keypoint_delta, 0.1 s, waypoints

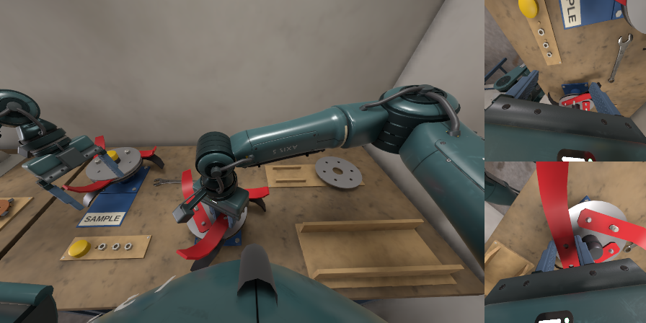R -45 391 210, 0 100 0, -88 0 48, 36. L -359 338 263, 30 94 -13, 38 0 92, 98. Base. Camera 526, 0 69 73, 100 0 0

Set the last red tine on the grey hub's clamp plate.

R501501500468500517530501483 L500500499502499500500500501 B500500500
